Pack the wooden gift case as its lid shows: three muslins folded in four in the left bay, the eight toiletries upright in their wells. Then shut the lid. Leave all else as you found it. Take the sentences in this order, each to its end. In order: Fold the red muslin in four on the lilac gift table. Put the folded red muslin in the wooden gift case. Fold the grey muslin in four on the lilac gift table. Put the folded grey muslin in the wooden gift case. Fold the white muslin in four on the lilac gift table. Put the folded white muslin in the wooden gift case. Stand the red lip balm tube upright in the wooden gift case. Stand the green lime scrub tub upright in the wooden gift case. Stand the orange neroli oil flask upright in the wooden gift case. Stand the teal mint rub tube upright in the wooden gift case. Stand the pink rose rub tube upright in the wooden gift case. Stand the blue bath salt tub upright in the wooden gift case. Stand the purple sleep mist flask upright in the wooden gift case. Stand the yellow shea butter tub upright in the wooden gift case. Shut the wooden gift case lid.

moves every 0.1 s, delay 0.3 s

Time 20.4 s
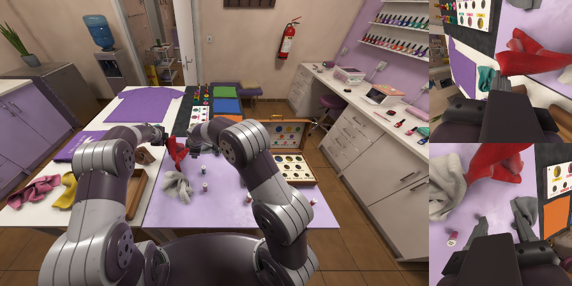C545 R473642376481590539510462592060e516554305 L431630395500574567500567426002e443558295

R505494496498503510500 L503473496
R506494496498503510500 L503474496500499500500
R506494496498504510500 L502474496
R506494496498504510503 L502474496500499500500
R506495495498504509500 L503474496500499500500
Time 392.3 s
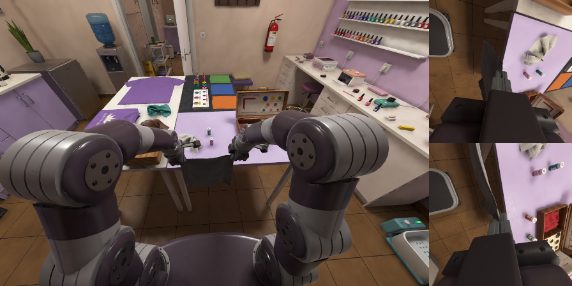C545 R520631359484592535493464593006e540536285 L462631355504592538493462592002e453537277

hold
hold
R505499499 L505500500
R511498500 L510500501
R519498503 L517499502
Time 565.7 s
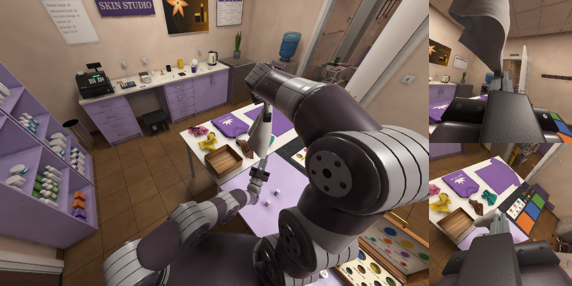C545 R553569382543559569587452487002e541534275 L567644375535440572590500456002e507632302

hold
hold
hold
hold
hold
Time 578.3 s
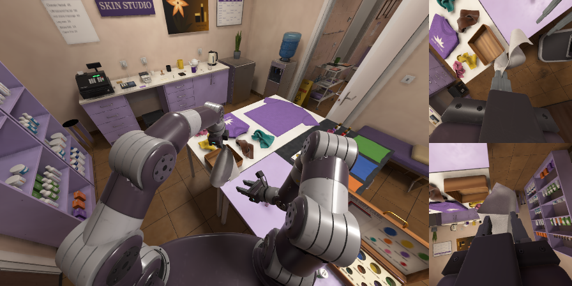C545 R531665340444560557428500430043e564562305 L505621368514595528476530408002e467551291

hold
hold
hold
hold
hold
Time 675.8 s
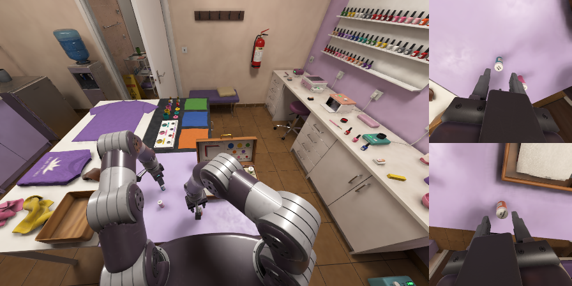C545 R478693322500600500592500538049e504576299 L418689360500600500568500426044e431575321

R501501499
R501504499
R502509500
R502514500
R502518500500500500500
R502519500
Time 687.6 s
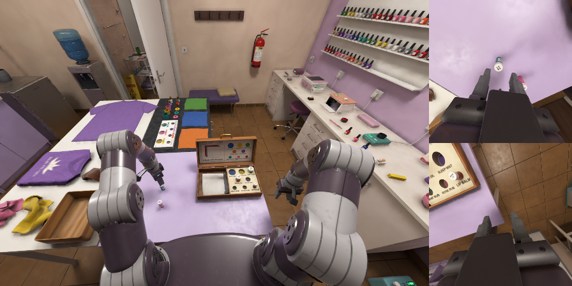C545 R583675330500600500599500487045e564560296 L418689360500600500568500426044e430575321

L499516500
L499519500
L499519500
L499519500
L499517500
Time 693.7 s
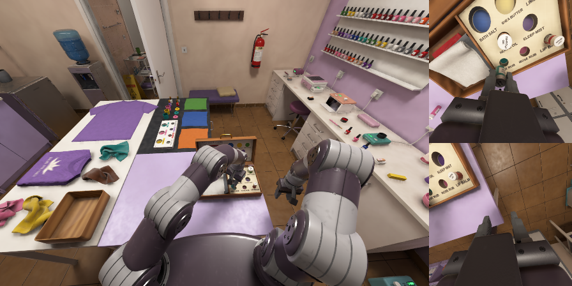C545 R582675330500600500599500487045e563560296 L528689358499600500580501439023e496588315

hold
hold
hold
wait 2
L498498499
L497498499
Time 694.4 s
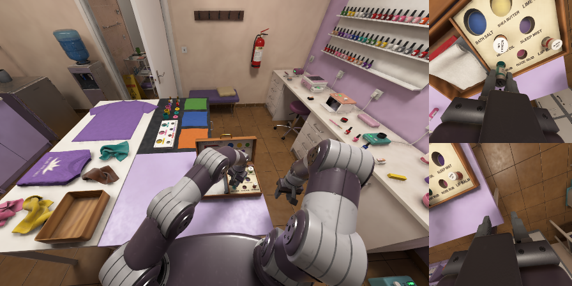C545 R582675330500600500599500487045e563560296 L529690358499600500580500439023e496589315

L498499499
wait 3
L501499500
L503500500
L502502500
L500503499
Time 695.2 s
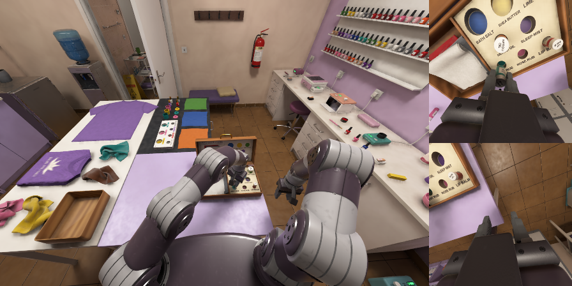C545 R582675330500600500599500487045e563560296 L529690358499600500580500439023e496589316

L499503499
L499503499
L499503499
L499504499
L499504499
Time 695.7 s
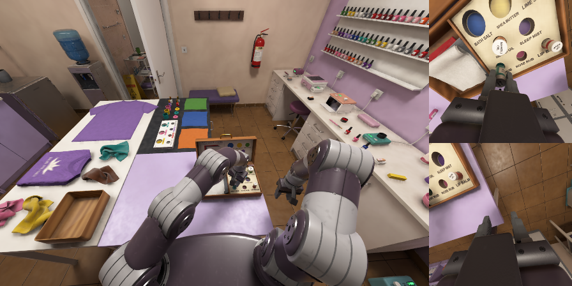C545 R582675330500600500599500487045e563560296 L530692358499600500580500439023e497591316

L499504499
L499503499
L499503499
L499504499
L499504499
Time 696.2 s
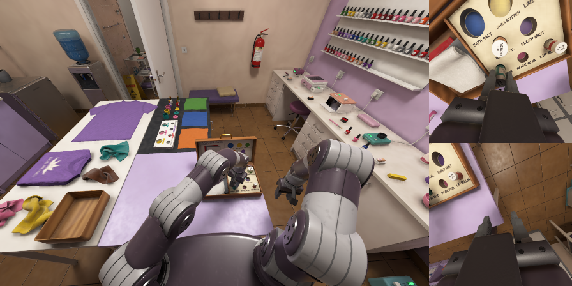C545 R582675330500600500599500487045e563560296 L530695358499600500580500439023e497593316

L499503499
L499504499
L499504498
L499503499
L499503499
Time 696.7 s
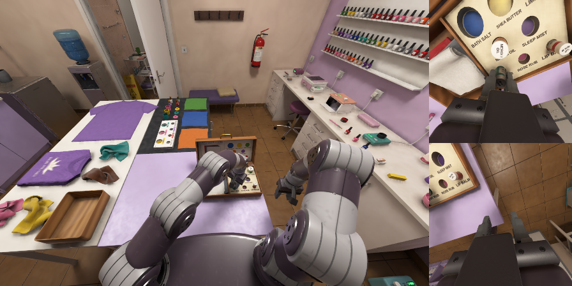C545 R582675330500600500599500487045e563560296 L530697358499600500580500439023e497595317

L500503499
L500502499
L499500499
hold
hold
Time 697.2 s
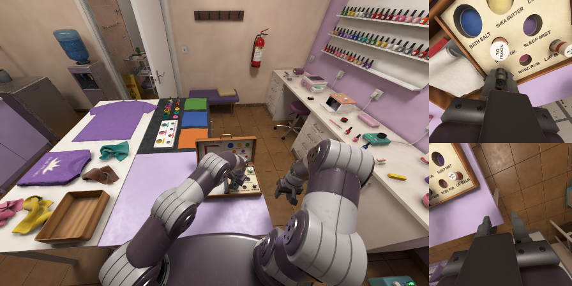C545 R582675330500600500599500487045e563560296 L530700358499600500580500439023e498597317

L499500499500500500511
hold
L499499499
hold
hold
hold
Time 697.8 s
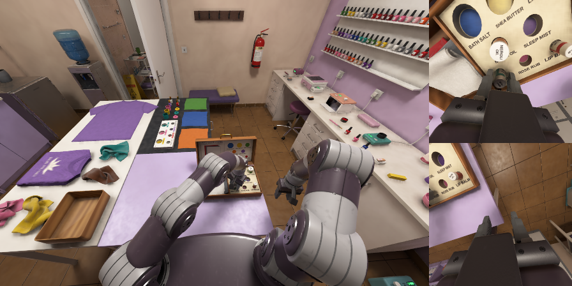C545 R582675330500600500599500487045e563560296 L530700358499600500580500439034e498597317

hold
L499496499
L499491499
L499486499
L500481499
L499481499
L499483499
L497486499
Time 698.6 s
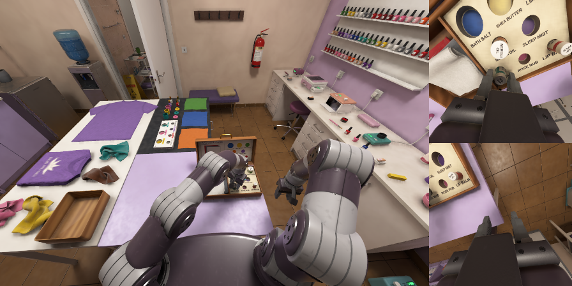C545 R582675330500600500599500487045e563560296 L530695358499600500580500439034e497592316

L494490498500499500503
L486492496500498500500
L477492495500498499500
L468493493500498499500
L462494491500498500500
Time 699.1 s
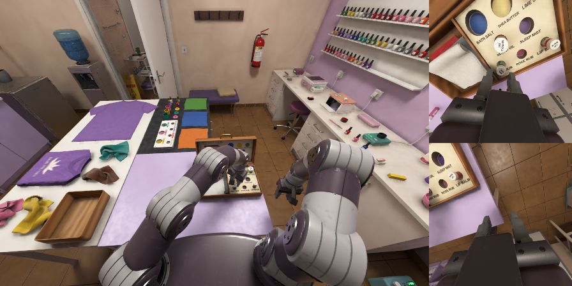C545 R582675330500600500599500487045e563560296 L528688358500600500580500440037e495586315

L456494489
L452494489500498501503
L450495489
L449496488500498500500
L451497488500498500500
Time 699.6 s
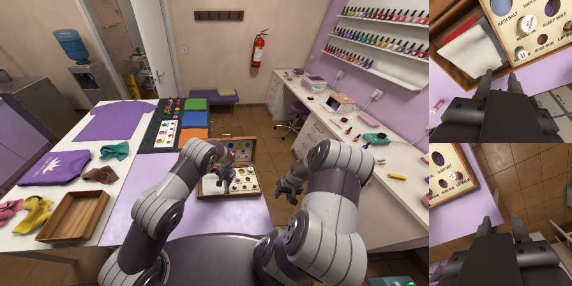C545 R582675330500600500599500487045e563560296 L508685354501600500582500443037e483574314

L453498489499498501500
L456498490499498501500
L459499491500498500503
L460501491
L460501490500499501500
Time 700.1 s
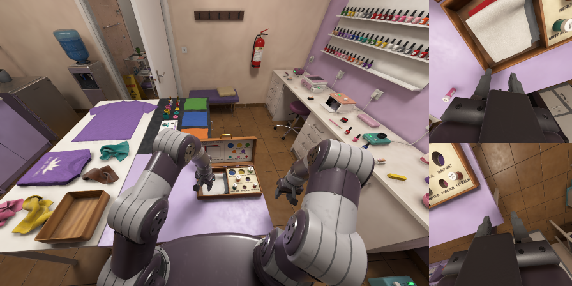C545 R583675330500600500599500487045e563560296 L480684347501600500585499447040e469566314

L461502491500498501500
L462503491
L462504491500498501500
L461505491
L461505491500499500500
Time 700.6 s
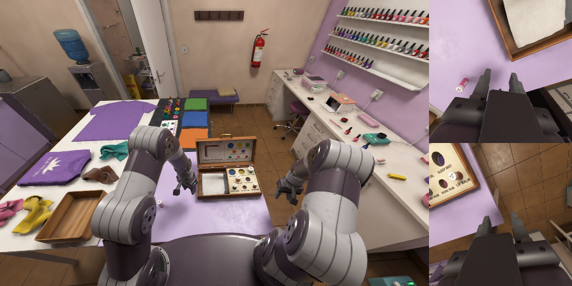C545 R583675330500600500599500487045e564560296 L461685343501600500586499449043e455564314

L461506491500498500500
L461507491500498501500
L462508491500498501500
L463508491
L466508492500499501500
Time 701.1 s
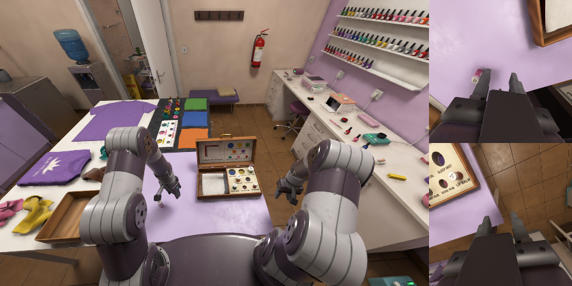C545 R583675330500600500599500487045e564560296 L440688338501600501588499452043e441565314

L474507494500499501500
L483505496
L492502498
L497500499
hold
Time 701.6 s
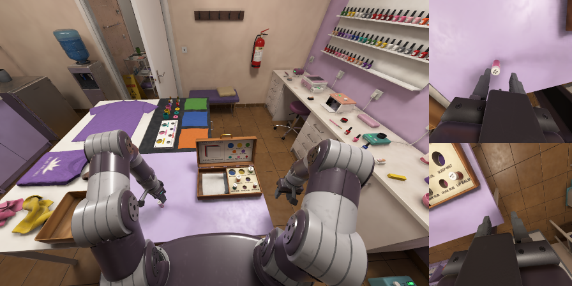C545 R583675330500600500599500487045e564560296 L423692334501600500589499454043e430569313

hold
hold
hold
L501499500
hold
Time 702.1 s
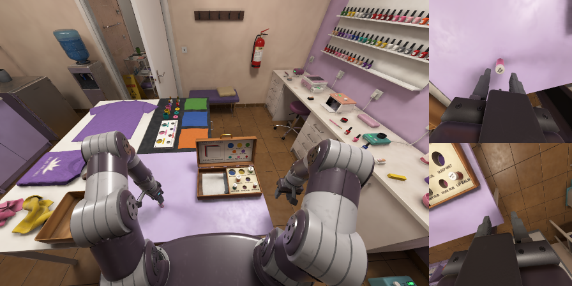C545 R583675330500600500599500487045e564560296 L422693334500600500589500454043e429569313

hold
hold
L500503499
L500507499
L500513499500499500500
L500518499
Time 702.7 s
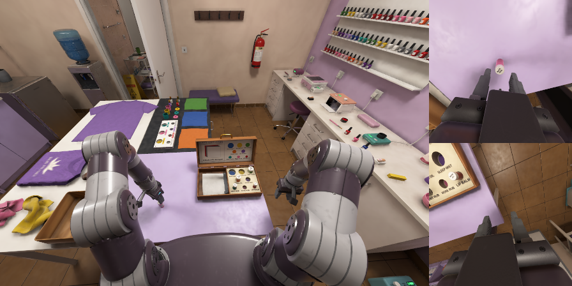C545 R583675330500600500599500487045e564560296 L422693334500600500589500454043e429570314

L500520499
L500519499
L499514499
L500508499
L500503499
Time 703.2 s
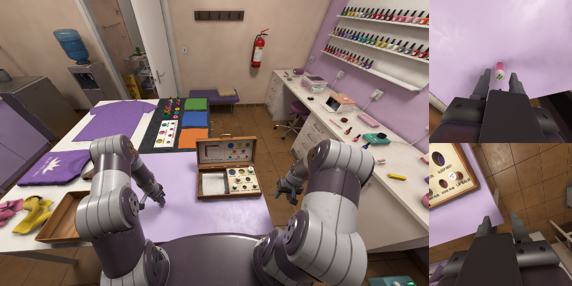C545 R583675330500600500599500487045e564560296 L422703334500600500589500455043e428578318

hold
hold
L500499500500500500495
hold
L500500499
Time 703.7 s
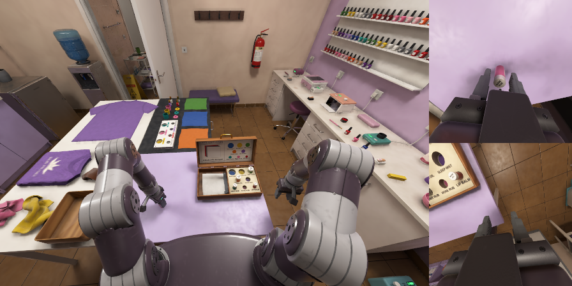C545 R583675330500600500599500487045e564560296 L422705334500600500589500455043e427580319

L500500499500500500495
hold
L500499499500500500495
hold
L500499499500500500495
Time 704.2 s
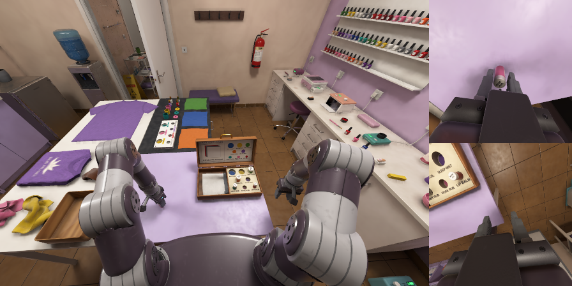C545 R583675330500600500599500487045e564560296 L422705334500600500589500455033e427580319

hold
L500499499500500500495
hold
L500499499500500500495
hold
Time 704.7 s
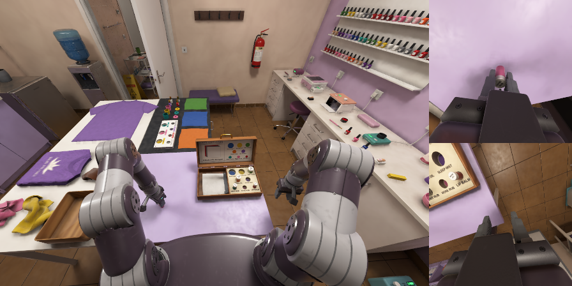C545 R583675330500600500599500487045e564560296 L422705334500600500589500455023e427580319

hold
L500494500
L501487500
L504480499501501500500
L508474499
L516473499
L525475499
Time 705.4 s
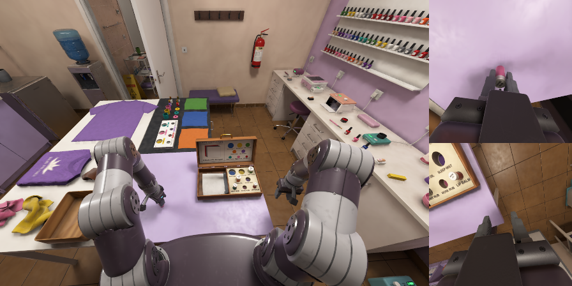C545 R583675330500600500599500487045e564560296 L423700334500600500589500454023e429576317

L533479500499501500500
L538483500
L538489500500501499500
L536495500500502499500
L535497501
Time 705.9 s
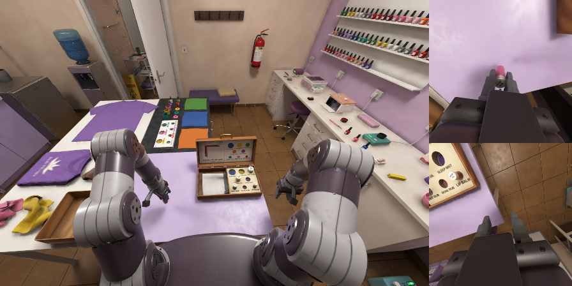C545 R583675330500600500599500487045e564560296 L435689335499600500588501453023e441564313

L536498502500501499500
L537498502
L537498501500501499500
L538499501500502500500
L538499502
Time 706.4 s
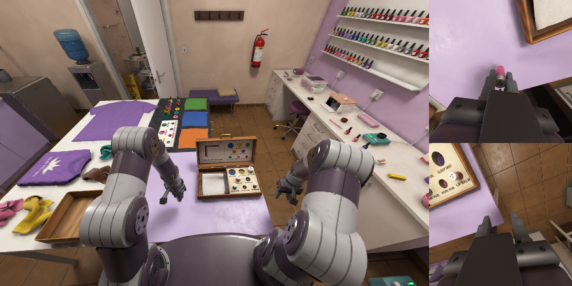C545 R583675330500600500599500487045e564560296 L457686336500600500587501451023e455563312

L538499503500501499500
L538499502
L538499503500501499500
L539499503500502499500
L538500503
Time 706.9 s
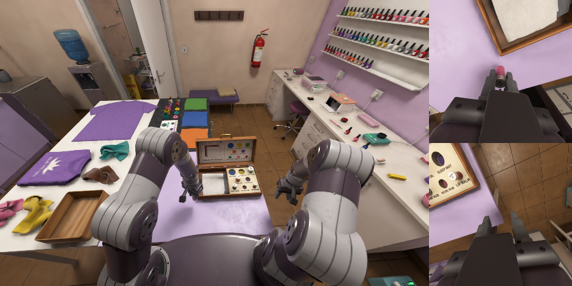C545 R583675330500600500599500487045e563560296 L478685337499600500586501449023e469564311

L538500503500501499500
L538500503500502499500
L537500504
L537499505501502499500
L538500505501503499500
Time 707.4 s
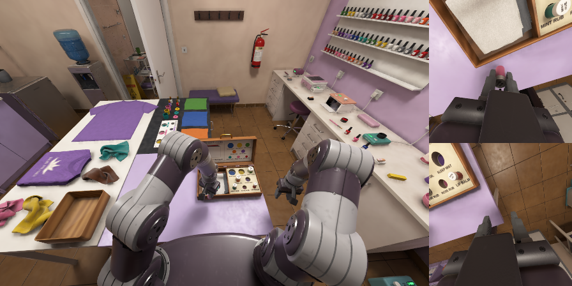C545 R583675330500600500599500487045e563560296 L499685340499600500584500447023e481568309

L538500505500503500500
L538500505500503500500
L537500506500503499500
L536501507500503499500
L534501508
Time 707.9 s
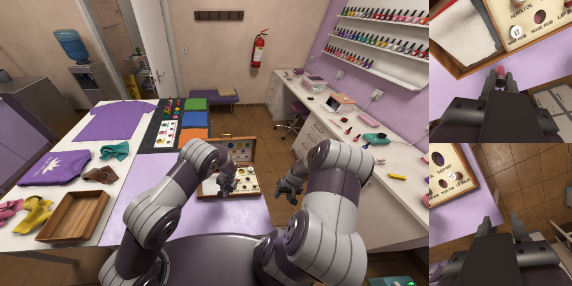C545 R583675330500600500599500487045e563560296 L520685343499600500582501442023e492574308

L532502510501502499500
L530504518
L527506525
L520508525
L513509520
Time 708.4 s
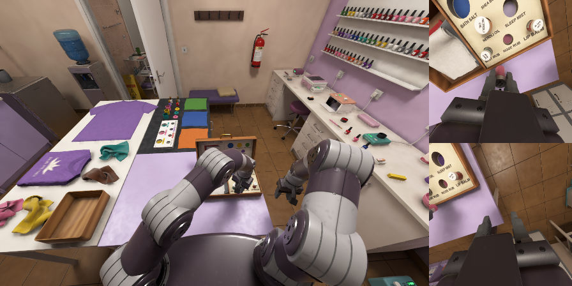C545 R582675330500600500599500487045e563560296 L537686348499600500579501439023e501586310

L507507514
L502504507
L499502502
L498500500
hold
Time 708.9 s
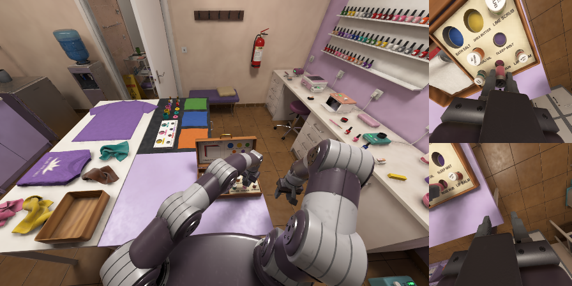C545 R582675330500600500599500487045e563560296 L546690359500600500579500439023e504601313

hold
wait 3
L499501498
L498503498
L498504499
L499504499
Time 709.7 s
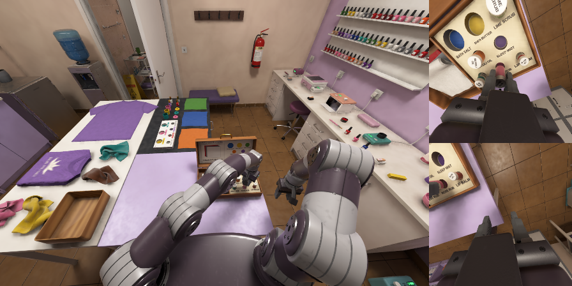C545 R582675330500600500599500487045e563560296 L546691359500600501579500439023e504602314

L499503499
L499503499
L499504499
L499504499
L499503499
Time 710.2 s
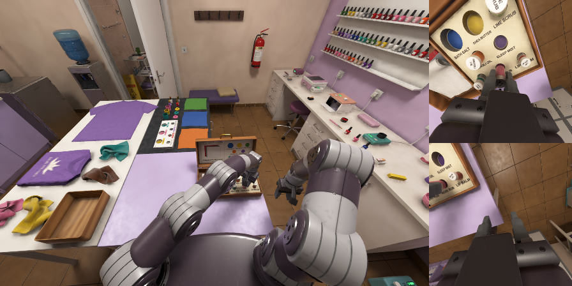C545 R582675330500600500599500487045e563560296 L545693359500600501579500439023e504603314

L499503499
L499504499
L499504499
L499504499
L499503499
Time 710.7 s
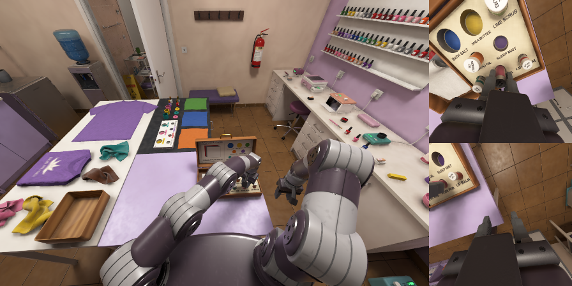C545 R582675330500600500599500487045e563560296 L545696359500600501579500439023e504606314

L500503499
L500503499
L499504499
L498504499
hold
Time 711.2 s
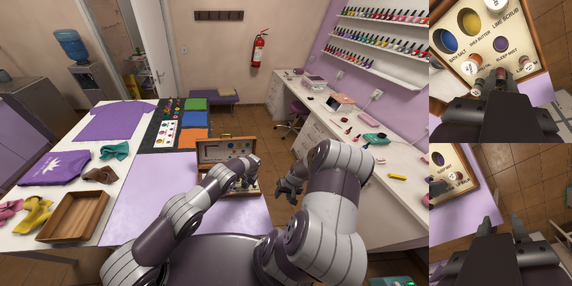C545 R582675330500600500599500487045e563560296 L545699359500600501579500439023e504608314

hold
L499500499500500500511
hold
hold
hold
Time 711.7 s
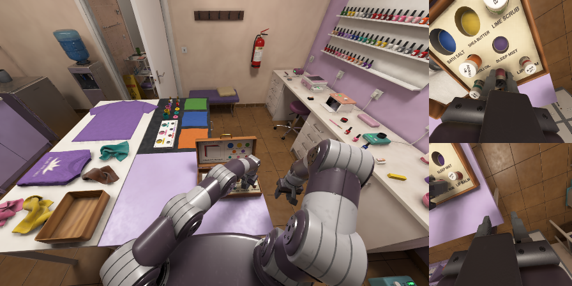C545 R582675330500600500599500487045e563560296 L545700359500600501579500439025e504609314

hold
hold
L499498499
L499496499
L499491499
L499486498
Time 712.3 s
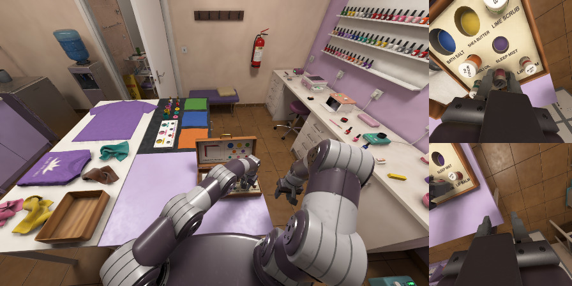C545 R582675330500600500599500487045e563560296 L545700359500600501579500439034e504609314

L499483498
L499481499
L494479496
L485477489500498500500
L474475481499498500503
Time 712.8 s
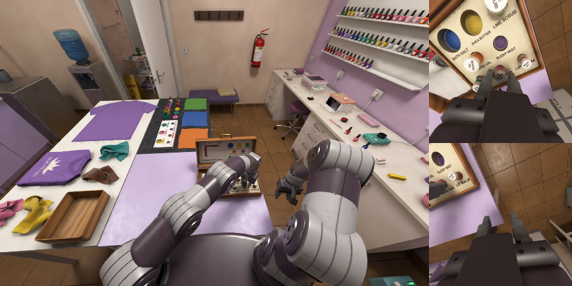C545 R582675330500600500599500487045e563560296 L545692359500600501579500439034e504603314

L464475474499498500500
L460479472499498501503
L460484474499497501500
L461488477499497501500
L461491478499497501500
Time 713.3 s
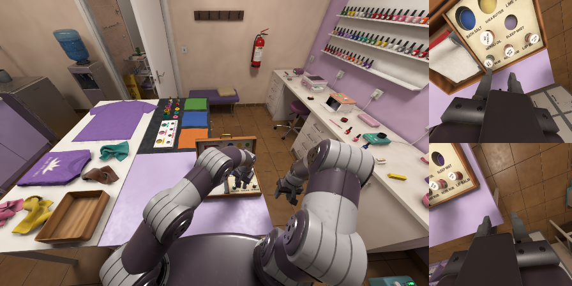C545 R582675330500600500599500487045e563560296 L529680348501600500582500442039e496578309

L460492479500497501503
L459492479500497500500
L458493479499497500500
L457494479499497501500
L457494480500496501503
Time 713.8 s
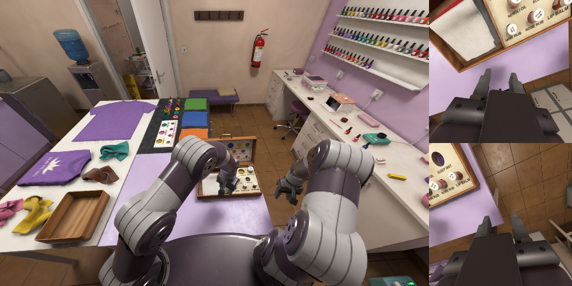C545 R582675330500600500599500487045e563560296 L508676336501600500585499447042e484563303

L457495481500496501500
L457496481499497501500
L457496481499497501500
L457496482500496500503
L457496483500495500500
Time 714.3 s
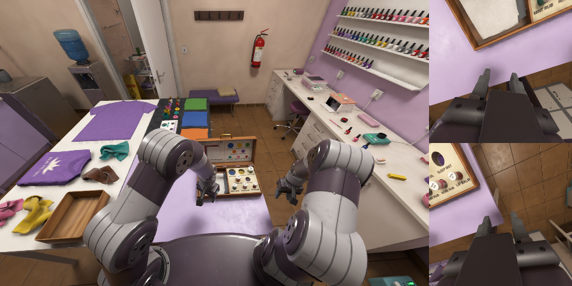C545 R583675330500600500599500487045e563560296 L485673326501600500588500453045e472555298

L457497483499494501500
L457497483499494501500
L457497484500493501504
L457497484500493501500
L456497484500493501500
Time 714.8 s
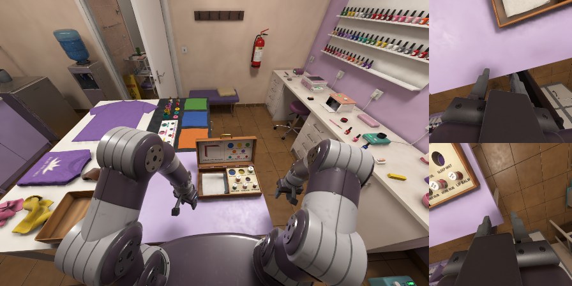C545 R583675330500600500599500487045e564560296 L462671317501600500592499462052e458549293

L456497485500493501500
L457498486500493501504
Re500500499 L458499487499494501500e475497499
L465499489499495501500e479499499
L475499492500496501500e485500497
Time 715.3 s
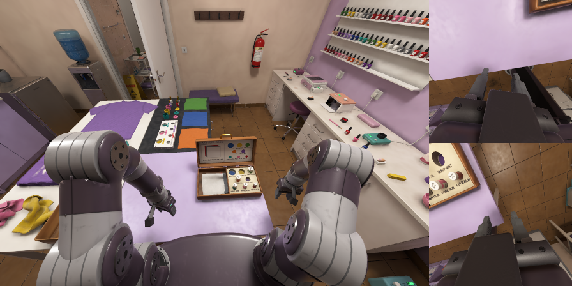C545 R583675330500600500599500487045e564561296 L441670310501600500596499473056e444547288

L485500495e492501498
Le497501500
L498500499
hold
hold
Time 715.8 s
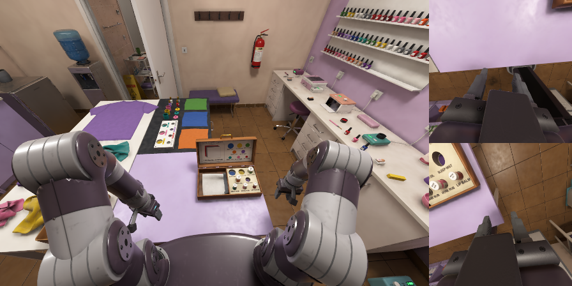C545 R583676330500600500599500487045e564561296 L430671307501600500598499478056e437547287

B499500500
B492497500
B478491500
B464485500
B456481500
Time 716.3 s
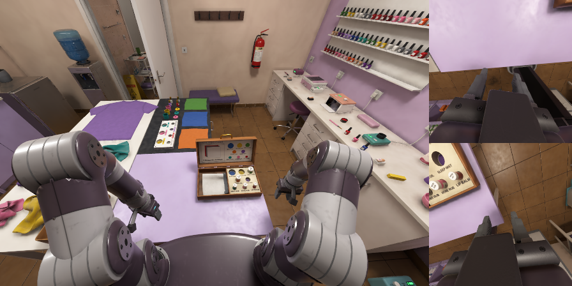C545 R583676329500600499599499487045e564561295 L430671306501600499598499478056e438547286

L503497495 B453480501
B457482501
B468487500
B483493500
B495496500
